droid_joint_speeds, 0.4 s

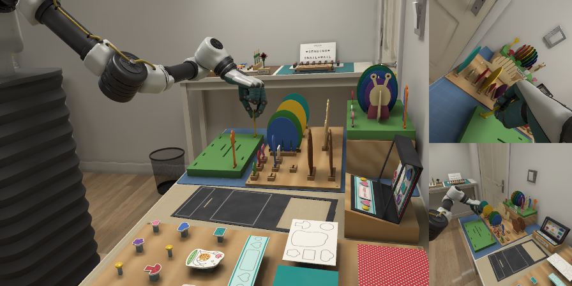R joints 5 43 83 -2 -88 77, 356 -630 86, -14 -14 -98, 12 -99 12, 0, tips 14 40 123, 23 51 125, 5 53 125, -10 43 56, -22 42 51. Torso joints 456. Base. Camera -705 -1066 383, 83 45 -31, 45 -89 -9

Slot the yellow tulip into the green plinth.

[0.01, -0.01, -0.02, -0.01, 0.01, 0.00, 1.00, 0.000, 0.000, 0.000, 0.000, 0.000, 0.000, 0.000, 0.000, 0.000, 0.000, 0.000, 0.000, 0.000, 0.000, 0.000, 0.000, 0.000, 0.000, 0.000]
